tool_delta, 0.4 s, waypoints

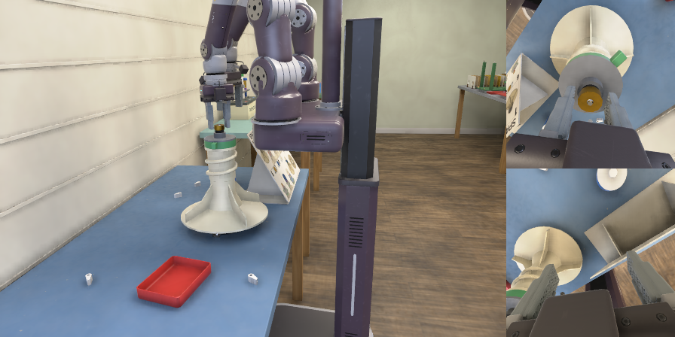R -93 184 1416, -1 100 1, 61 0 79, 94. L -114 211 1174, 1 100 -1, -93 1 -36, 42. Base. Camera 548, -1 29 96, 100 4 0

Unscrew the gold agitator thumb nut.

R500500500500500500500 L500500500499500587500 B500500500
